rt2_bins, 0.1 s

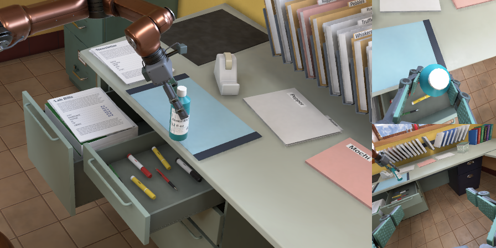R 642 -91 1023, 24 90 -35, 97 -25 1, 138. L 452 664 909, 27 39 -88, 82 -57 1, 55. Camera 1644 -311 1942, -62 52 -58, 60 80 7

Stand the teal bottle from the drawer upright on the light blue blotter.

0 128 128 128 128 128 128 0 119 144 128 129 128 134 160
